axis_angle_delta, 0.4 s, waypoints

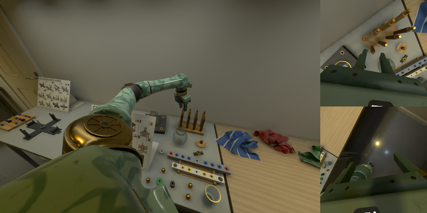R 331 -399 411, 38 0 -93, -1 -100 0, 110. L 526 539 201, 24 0 -97, 1 -100 1, 37. Base. Head 62 34. Camera 98 78 622, 39 73 -56, 88 -47 0

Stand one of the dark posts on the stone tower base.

right position: 0.0 0.0 0.0
left position: 0.0 -0.1 -7.9
base: 0.0 0.0 0.0
head: -0.2 0.0
